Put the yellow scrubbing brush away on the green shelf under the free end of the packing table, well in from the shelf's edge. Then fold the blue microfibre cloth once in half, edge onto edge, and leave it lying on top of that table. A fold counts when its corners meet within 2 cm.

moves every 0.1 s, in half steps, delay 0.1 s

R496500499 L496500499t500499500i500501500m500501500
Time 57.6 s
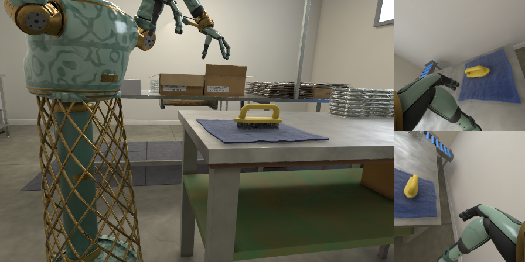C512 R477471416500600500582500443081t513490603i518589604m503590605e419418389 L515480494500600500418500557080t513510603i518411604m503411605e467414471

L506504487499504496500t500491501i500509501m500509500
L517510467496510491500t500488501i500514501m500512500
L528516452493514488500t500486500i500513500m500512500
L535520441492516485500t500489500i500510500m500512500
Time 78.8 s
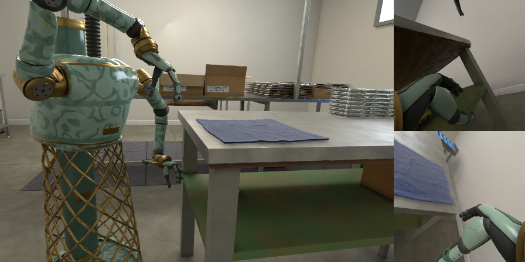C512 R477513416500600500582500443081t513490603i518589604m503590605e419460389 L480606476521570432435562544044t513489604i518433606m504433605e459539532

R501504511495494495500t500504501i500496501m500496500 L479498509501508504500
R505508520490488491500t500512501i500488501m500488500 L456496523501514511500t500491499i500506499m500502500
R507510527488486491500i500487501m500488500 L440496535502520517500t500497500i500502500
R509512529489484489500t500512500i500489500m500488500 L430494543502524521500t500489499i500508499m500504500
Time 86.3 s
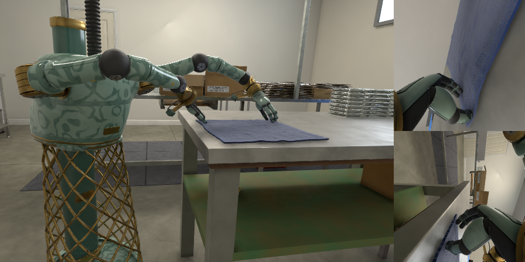C512 R506538469566572521478491597038t512514604i518565606m503565605e449495398 L573538487549587506478506597038t512486604i517435605m504435605e500487489

Rt501505500i500494500m500495500 Li500504500m500504500
Rt501505500i500494500m500495500 L496502499t501496500i500504500m500504500
Ri500494500m500495500 Lt501496500i500504500m500504500
Rt501504500i500494500m500495500 Lt501496500i500504500m500504500
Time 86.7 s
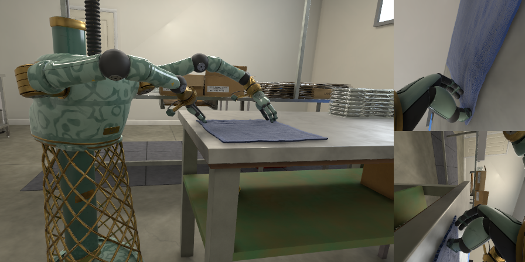C512 R506538469566572521478491597026t512520605i517558606m503558605e449495398 L573538487549587506478506597028t512481604i517440605m504441605e500487489

Rt500504500i500493500m500495500 Lt501496500i500504500m500504500
Rt500505500i500493500m500495500 Lt501496500i501504500m500504500
Rt500505500i501493499m500495500 Lt501496500i501504500m500504500
Rt501505500i501492499m500495500 Lt501496500i500505500m500504500
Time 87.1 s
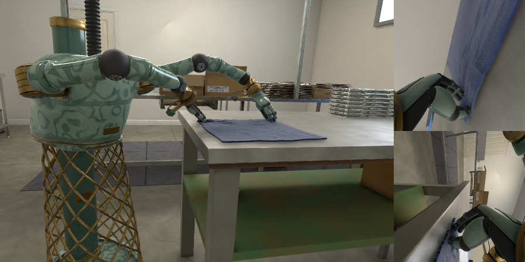C512 R506538469566572521478491597014t512524605i517550606m504552605e449495398 L573538487549587506478506597020t512477604i518444605m504446605e500487489

Rt501505500i500493500m500495500 Lt501496500m500504500
Rt501505500i500494500m500495500 Lt500496500i500505500m500504500
Rt500507500i500492498m500495500 Lt500496500i500505500m500504500
R498504499i500497499m500495500 Lt500496500i500505500m500504500
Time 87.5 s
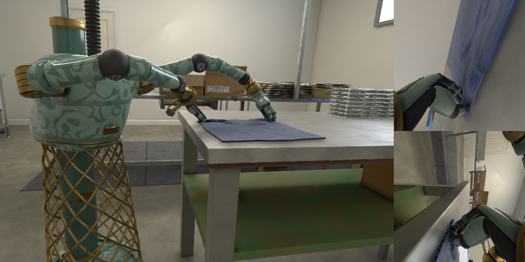C512 R506538469566572521478491597007t512526605i518546607m504546606e449495398 L573538486549587505478506597010t512473604i517448605m504451605e500487489

Rt501503499m500494500 Lt500496500i500506500m500505500
Rm500494500 Lt500496500i501506500m500505500
Rt503512497i499493498m500499499 Lt501495500i501507500m500505500
Rt503519495i499488496m500498498 Lt501494500i500504500m500505500
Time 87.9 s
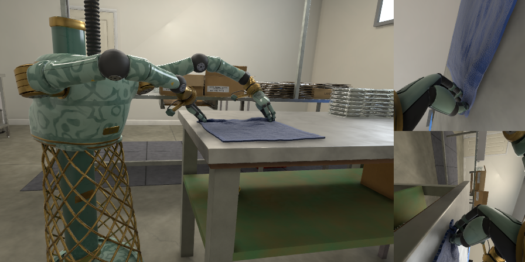C512 R506538469566572521478491597004t511526605i518545606m503540606e449495398 L573538486549587505478506597003t512471605i518453606m504455606e500487489

Rt503524492i499485494m500497496 Lt501495499i500501499m500506499
Lt501492498i500506498m500503498
Rt504523492m501493496 Lt501485495i499511496m500506497
Rt504522492 Lt502478492i499514494m500507496
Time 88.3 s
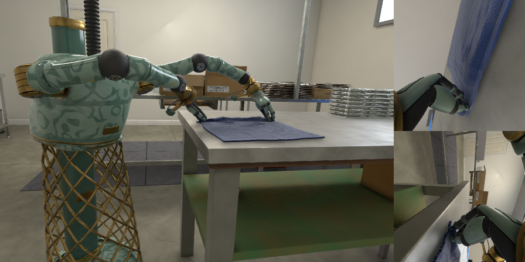C512 R506537470566572521478491597000t511530605i522540605m502542605e449495398 L573538486549587505478506597002t512471606i518456606m503457606e500487489

Lt502477491i498514494m501508496
Rm501494497
Li495511495
hold
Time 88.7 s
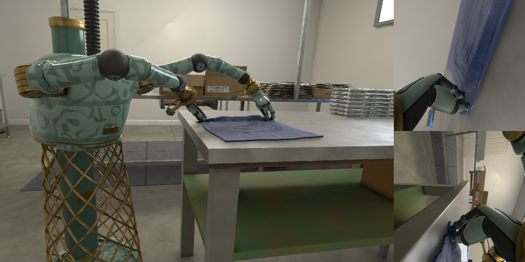C512 R506537469566572521478491597000t511531605i522540605m503542605e449495398 L573537486549587505478506597000t514472606i522460605m504459606e500487489

hold
hold
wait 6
R496500501 L495496503
R495490505501500498500 L493486504
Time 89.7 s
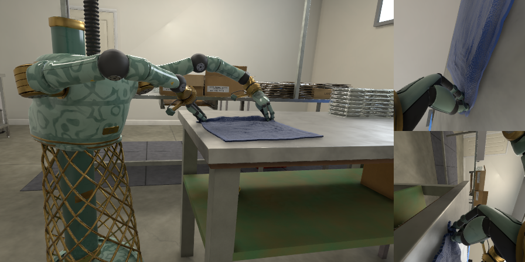C512 R506537469566572521478491597000t510531605i522540605m503542605e449495398 L573538486548587506478506597000t512471606i519459605m504459606e500487489

R492482508 L488480507501500498500
R486478513503498497500 L480474511499500496500
R481476518505498495500 L477472516500498494500
R480476519505500495500 L476474518500496494500
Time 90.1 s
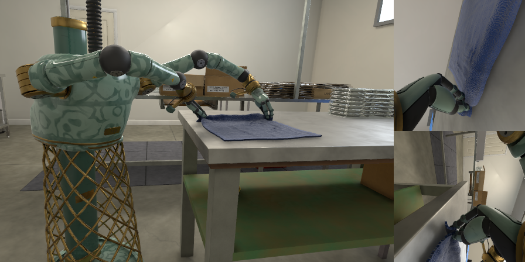C512 R506534471566571522478490597000t510534604i523541605m503540604e448492399 L572534488549587505478507597000t512471606i519459605m504459606e498482489

R483472518508500494500 L479472517502496494500
R485466517508498494500 L484468514501498496500
R489462509507500496500 L489462509501498496500
R491464504505500497500 L491464504501498496500
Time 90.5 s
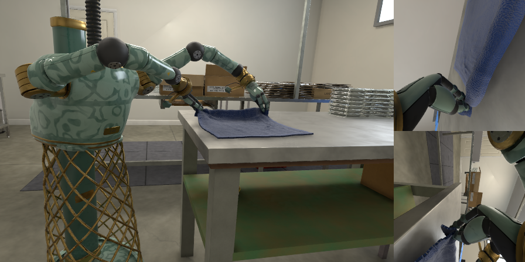C512 R502527476569567527477486596000t509534604i523541605m503540604e446486400 L568527493553585507476507597000t512471606i519459605m504459606e494475490

R494478500 L494478500
L496492499
R496500499
L496500499
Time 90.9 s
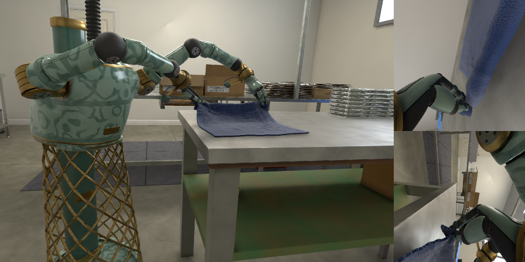C512 R502523476570566528477484596000t509534604i523541605m503540604e446485399 L567523493554584508475507597000t512471606i519459605m504459606e493473489

hold
hold
hold
hold
R500494485 L500492485
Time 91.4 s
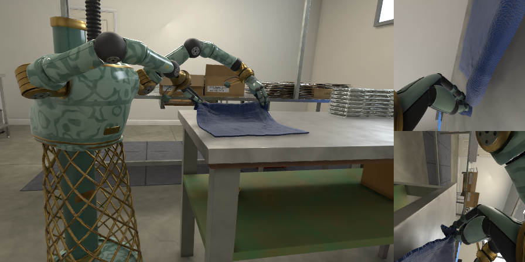C512 R502523476570566528477484596000t509534604i523541605m503540604e446485399 L567523493554584508475507597000t512471606i519459605m504459606e493473489

R504486472498500499500 L504486472
R506482462 L504482462501500498500
R508482457498500501500 L506482456
R508482448496500501500 L507482450
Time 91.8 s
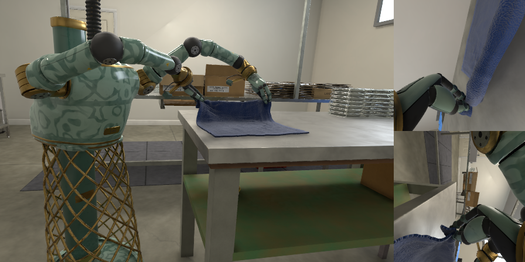C512 R504519468569567527477486596000t509534604i523541605m503540604e445486393 L569519485554583508475507597000t512471606i519459605m504459606e492473485

R510484442496500501500 L511484445501500498500
R513488437496500501500 L513490439
R514494433496500501500 L512494433502500499500
R515502431495500503500 L513502431
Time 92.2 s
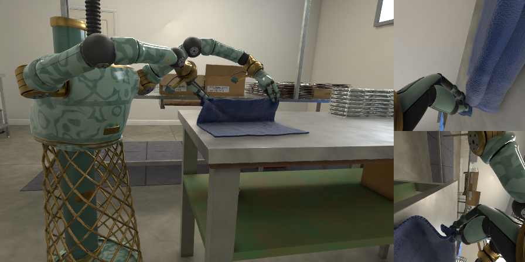C512 R508517454569568525477488597000t510534604i523541605m503540604e443489386 L573517472555583509475506597000t512471606i519459605m504459606e493474477

R515508431493500502500 L512510433501500498500
R512518435 L513520437
R511526439496500501500 L510526441501500498500
R511532445496500501500 L508530448
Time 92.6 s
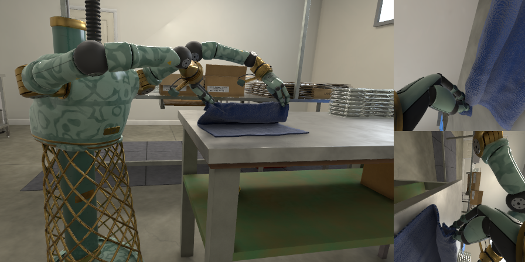C512 R511520441568570523476491597000t510535604i523541605m503540604e442492382 L577520459555583510475505597000t512471606i519459605m504459606e494478472

R508534455496500501500 L506534456501500498500
R506534462496500501500 L503536466
R504532470 L502534471
R501530475 L501530475
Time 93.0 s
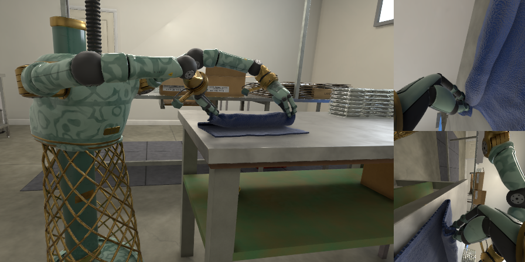C512 R514527431567571521476493597000t510535604i523541605m503540604e442498379 L579528450556582510474505597000t512471606i519459605m504459606e496485468

R500528479498502501500 L499528481
R500524484 L498524485
R499518489498500499500 L496520491501500498500
R495510495 L493512496
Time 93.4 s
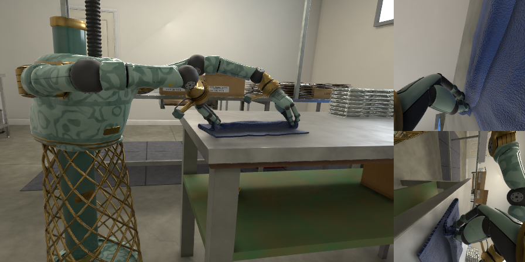C512 R515534427567572520477494597000t510535604i523541605m503540604e442502378 L581534446556582511474505597000t512471606i519459605m504459606e498490466

hold
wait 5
L493500502
hold
hold
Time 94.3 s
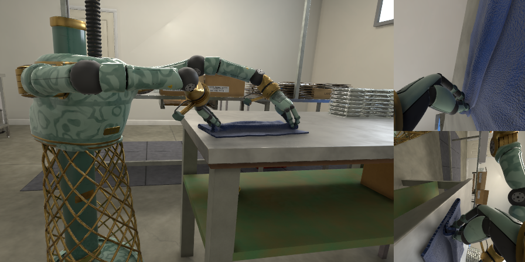C512 R515534427567572520477495597000t510535604i523541605m503540604e442502378 L580535445556582511475505597000t512471606i519459605m504459606e498490466

R493500509 L492500508
R489502516e505510505 L490500514
R488502520 L489500516
R489500516 L490500514
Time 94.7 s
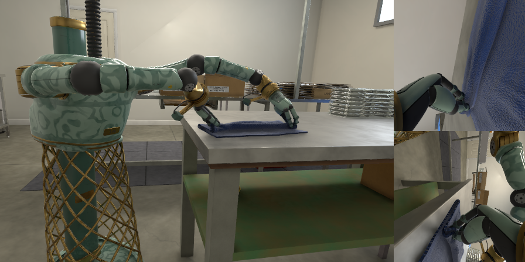C512 R514534429567572520477495597000t510535604i523541605m503540604e442503378 L580535448556582511475505597000t512471606i519459605m504459606e497489466

R491500510 L492500508
hold
hold
R496482501 L492480506
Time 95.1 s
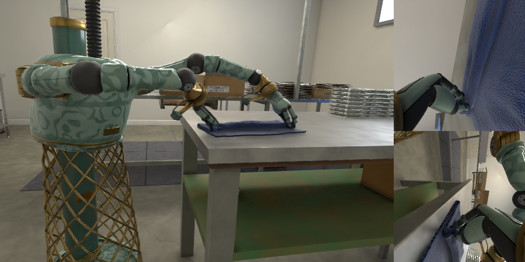C512 R513534431567572520477495597000t510535604i523541605m503540604e442503378 L579535449556582511475505597000t512471606i519459605m504459606e497489467

R495462505 L488460513
R493448511 L486446521
R491442516 L485440525
R487440523 L483438531
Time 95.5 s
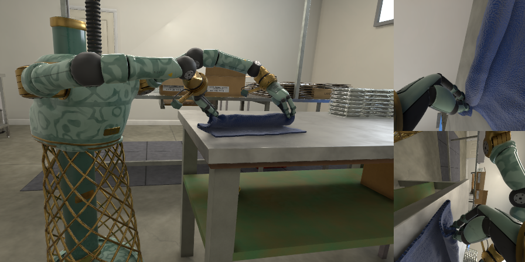C512 R513526432567572520477495597000t510535604i523541605m503540604e442498379 L578526452557582511475505597000t512471606i519459605m504459606e496484467

R485440533 L481440538
R481450547 L478450550
R475462560 L475462562
R474476565 L474476565e492474535
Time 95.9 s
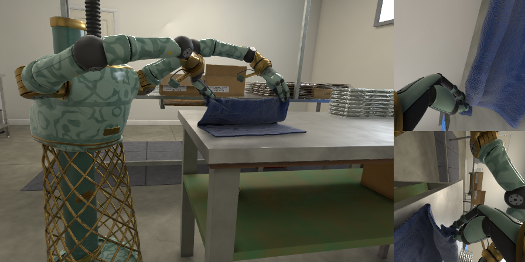C512 R509513443567572520477495597000t510535604i523541605m503540604e442488384 L574513464556582510475505597000t512471606i519459605m504459606e492475473

R474490565 L473488567
R476498564 L476498566
R477502560 L477502560
R480506550 L480504550
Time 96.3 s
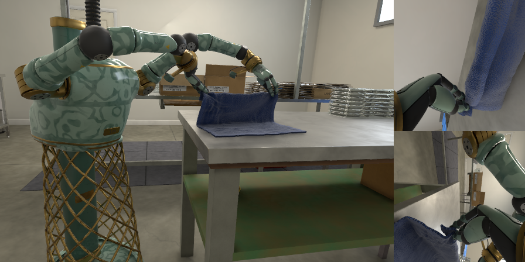C512 R505512458567572520477495597000t510535604i523541605m503540604e442483391 L569512478557582510475505597000t512471606i519459605m504459606e490470480

R481506538 L483506539
R488504522 L488502520
L492500506
R496500499
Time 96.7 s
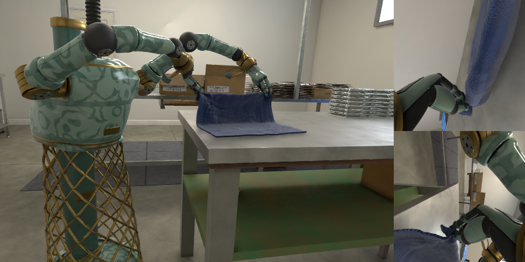C512 R503513463567572520477495597000t510535604i523541605m503540604e442481393 L567513484556582510475505597000t512471606i519459605m504459606e489469483

hold
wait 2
L498498499
hold
hold
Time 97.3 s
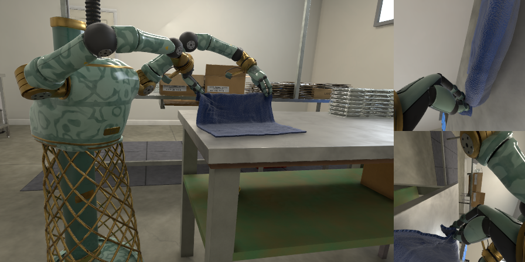C512 R503513463567572520477495597000t510535604i523541605m503540604e443481394 L568513484556582511475505597000t512471606i519459605m504459606e489469483

hold
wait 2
R496502499 L499502498
R498514491 L501512490
R501526480 L503522480
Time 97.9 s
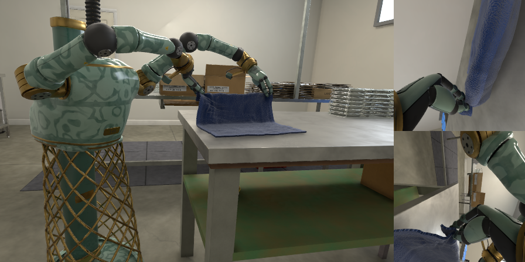C512 R503514462567572520477495597000t510535604i523541605m503540604e443482393 L568514483556582511474505597000t512471606i519459605m504459606e490470482

R505528466 L508524465
R510522455 L513520452
R512518447 L513516444
R513516445 L514514442
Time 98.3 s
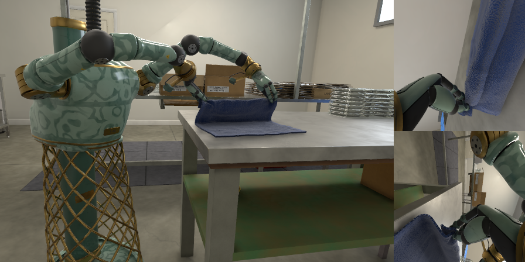C512 R506519455567572520477495597000t510535604i523541605m503540604e443486389 L571518475556582511474505597000t512471606i519459605m504459606e491472479

R512518447e501538475 L514516442
R511522451 L513522444
R510526455 L512528449
R509528461 L510530457
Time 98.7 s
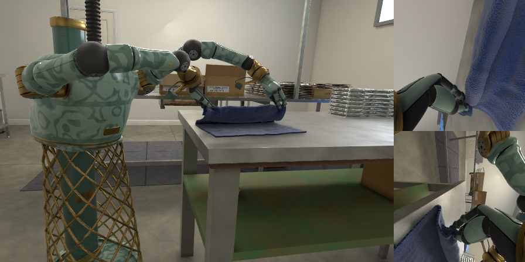C512 R509524443567572520477494597000t510535604i523541605m503540604e442493382 L575523462556582511474505597000t512471606i519459605m504459606e493477473

R507526469 L508530465
R503526474 L504530470
R501526480 L503528476
R500524484 L501526482
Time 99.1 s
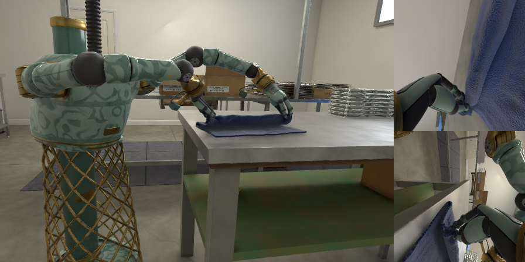C512 R512530436567572520477495597000t510535604i523541605m503540604e442499379 L578531454556582511474505597000t512471606i519459605m504459606e496484469

R499520487 L498524485
R496516491 L497518489
R495508495 L497510495
hold
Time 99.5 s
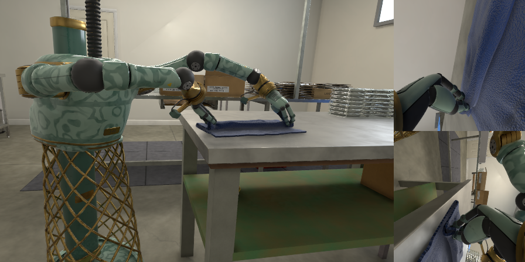C512 R512534434567572520477495597000t510535604i523541605m503540604e442501378 L579535451556582511475505597000t512471606i519459605m504459606e497487468

R496500499
hold
Rt505517494 Lt502477492
R498498493t504505499i495500500m500507502 L495500495t501489497i499499500m499496500
R500498485t503481502i496519503m498526503 L497498489t500513500i500478503m499475502
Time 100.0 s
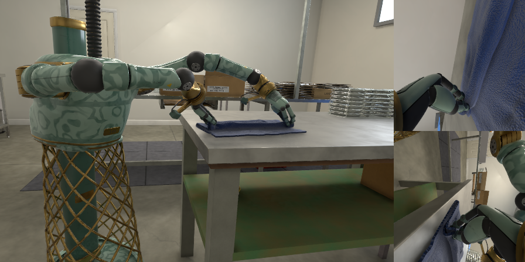C512 R512534434567572520477495597000t510535604i523541605m503540604e442502378 L579535451556582511474505597000t512471606i519459605m504458606e497487468

R500500484t503466501i498535501m498537501 L499498487t501529499i501465501m499467500
R500498485t504462499i497535498m501531500 L499498489t501532498i500466499m500469498
R501498488t502476498i497525496m503523497 L496496491t500521498i498480497
R501496490t500490498i498513496m502509498 L497496489i498489498m500491499
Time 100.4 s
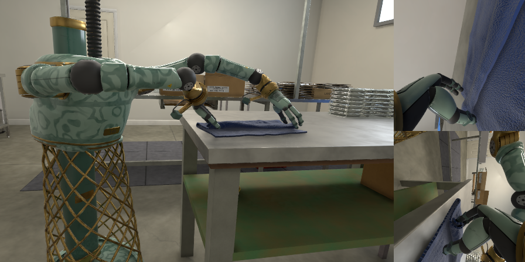C512 R513534430567572520477495597060t513503605i519574608m502576606e442502378 L580534448556582511475505597060t513498605i519426607m503424606e498489467

R499494487m501504499 L497496489t500502500i499495499m500497500
R500494485i499503498 L497494489
R500492484m501500500 L497490487
R500488485 L497488489
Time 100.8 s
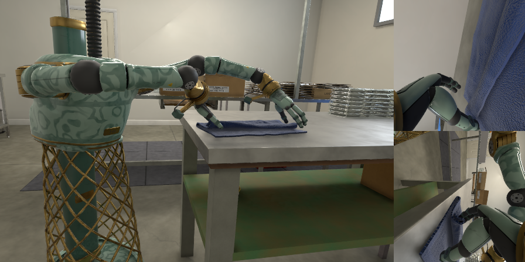C512 R514533427567572520477495597072t512497604i518582604m503583605e442502378 L581533446556582511475505597070t513502605i518419605m504419605e498490467

R499484487i499500500m501499500 L496484491
R498482491i500499500 L493480494
R497488495m500498500 L492486498
Ri500499501m500498501
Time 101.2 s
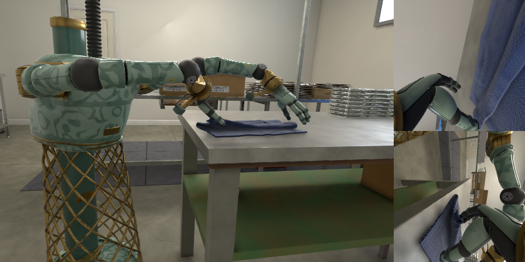C512 R515529425567572520477495597072t512497604i518582604m504582605e442501378 L582529444556582511474505597070t513502605i518419605m504419605e499492468

R496498501
hold
Ri500499500
hold
R496500499498500499500 L491500502498500499500
R497500495496498501500 L490498506494498498500
